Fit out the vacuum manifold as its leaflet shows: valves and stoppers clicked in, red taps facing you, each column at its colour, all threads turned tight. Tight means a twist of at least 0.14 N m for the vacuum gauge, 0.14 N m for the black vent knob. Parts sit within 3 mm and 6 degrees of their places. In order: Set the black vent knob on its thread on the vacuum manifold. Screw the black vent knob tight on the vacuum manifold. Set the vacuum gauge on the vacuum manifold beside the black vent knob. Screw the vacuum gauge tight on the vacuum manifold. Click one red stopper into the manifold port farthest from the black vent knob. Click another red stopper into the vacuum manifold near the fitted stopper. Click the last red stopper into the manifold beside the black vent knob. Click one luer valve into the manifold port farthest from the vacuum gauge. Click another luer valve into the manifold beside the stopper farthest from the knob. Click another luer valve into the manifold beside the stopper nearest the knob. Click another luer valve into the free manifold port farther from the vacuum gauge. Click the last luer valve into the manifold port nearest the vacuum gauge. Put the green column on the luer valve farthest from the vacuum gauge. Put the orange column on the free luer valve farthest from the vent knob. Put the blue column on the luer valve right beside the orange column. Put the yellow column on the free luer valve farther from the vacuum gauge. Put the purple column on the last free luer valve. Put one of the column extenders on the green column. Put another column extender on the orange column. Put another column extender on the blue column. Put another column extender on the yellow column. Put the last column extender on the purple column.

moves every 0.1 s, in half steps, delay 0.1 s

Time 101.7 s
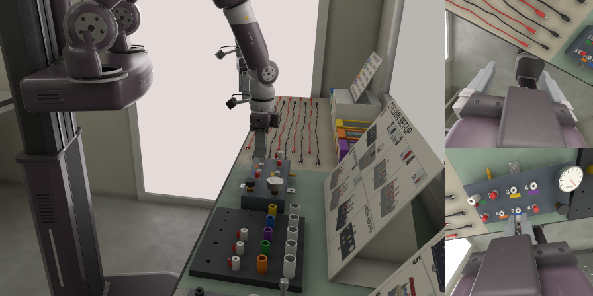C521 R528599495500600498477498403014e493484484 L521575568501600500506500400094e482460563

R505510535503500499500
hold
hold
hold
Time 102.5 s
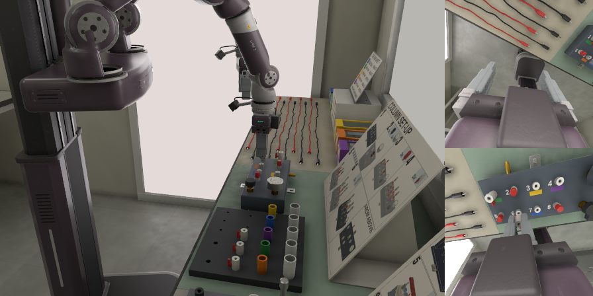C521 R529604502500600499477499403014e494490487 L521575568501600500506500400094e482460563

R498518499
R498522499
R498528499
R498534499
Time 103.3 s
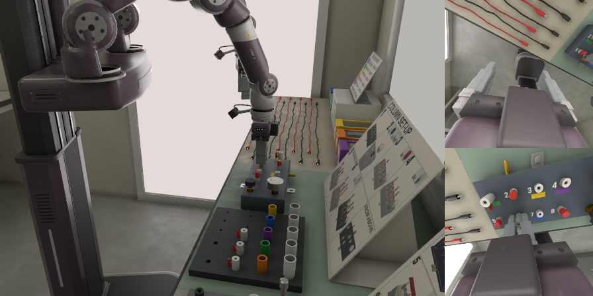C521 R529608502501600500477500403014e495493488 L521575568501600500506500400094e483460563

R497492498
hold
hold
hold
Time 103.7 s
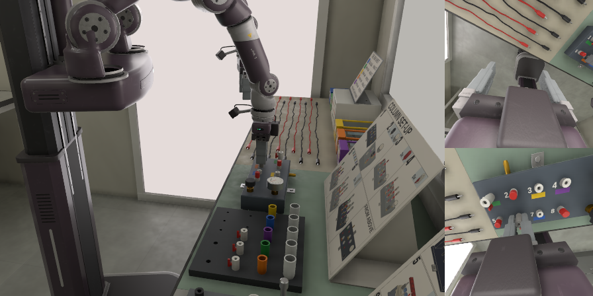C521 R529608502500600500478500403014e494492488 L522575568500600500506500400094e482459563

R498492499500500500518
hold
hold
hold
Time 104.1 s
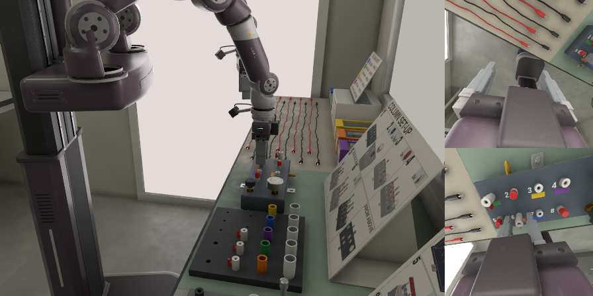C521 R529607502500600500478500403032e494492487 L521575568501600500506500400094e482459563

R498500499
hold
hold
hold
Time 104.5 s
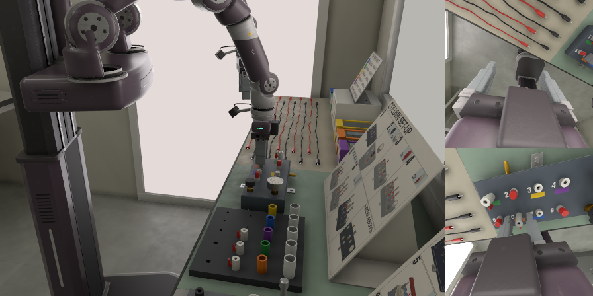C521 R529607502500600500477500403032e494492487 L521575568501600500506500400094e482460563

R498474499
R497452493
R489456459
R482476420
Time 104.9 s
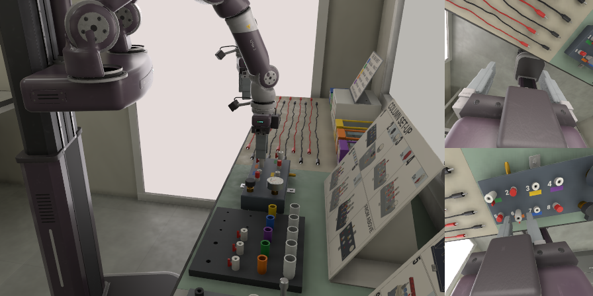C521 R529600499500600500478500403032e493485485 L521575568501600500506500400094e482460563

R478492401
R477498395
R476502397
R476502397
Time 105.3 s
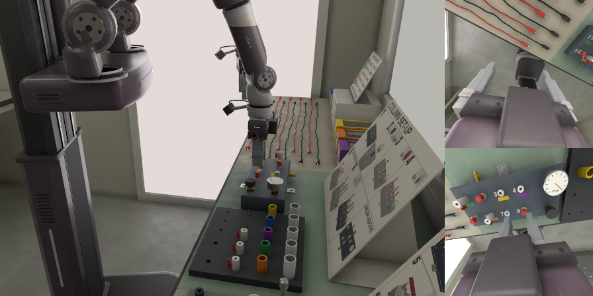C521 R524600478500600501478501403032e493481472 L521575568501600500506500400094e482460563

R476502397
R476504397
R476508397
R476510397
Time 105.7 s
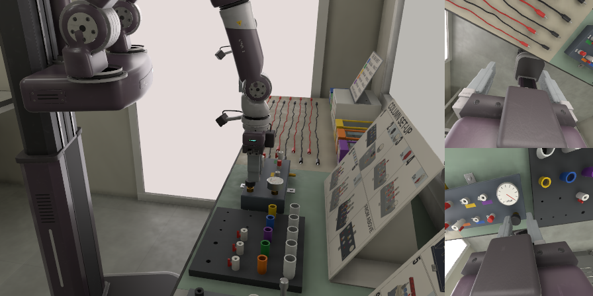C521 R520601457500600501478501403032e492480458 L521575568501600500506500400094e482460563

R476510397e487512431 Le503502502
R476512397
R476514397
R477516402
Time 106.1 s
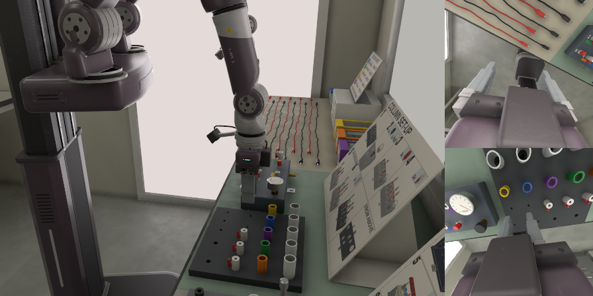C521 R515603435500600501478501403032e489482443 L521575568501600500506500400094e482459563

R480516419
R485514439
R492510466498498499500
hold
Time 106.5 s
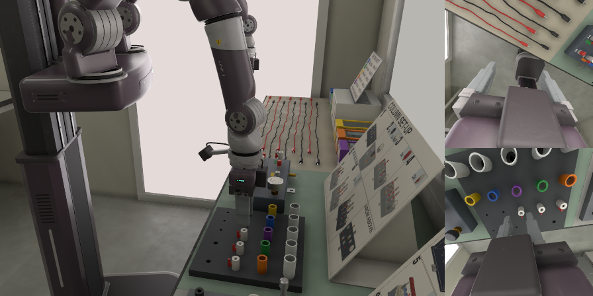C521 R512607422500600501478501402032e488485433 L521575568501600500506500400094e483459563

hold
hold
hold
hold
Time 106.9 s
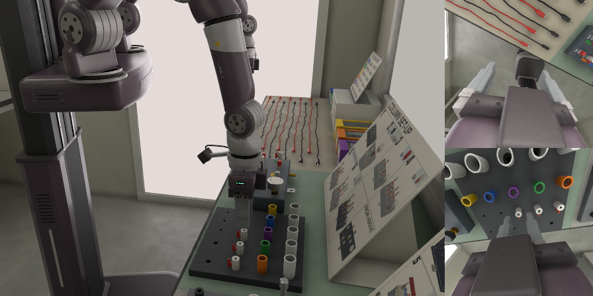C521 R512607422500600501478501402032e488486433 L521575568501600500506500400094e483459563

R499498502
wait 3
R499526502
R497552501
R496550502499500502500
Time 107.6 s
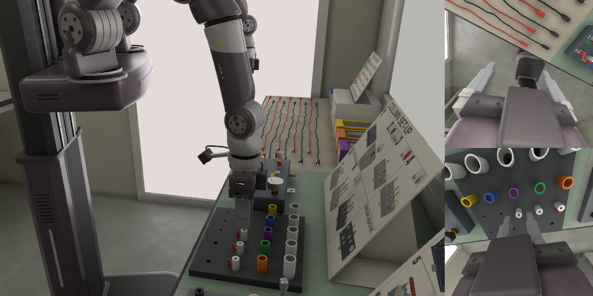C521 R512609422500600501478501402032e488487433 L521575568501600500506500400094e483459563

R497532501
R499514502
hold
hold
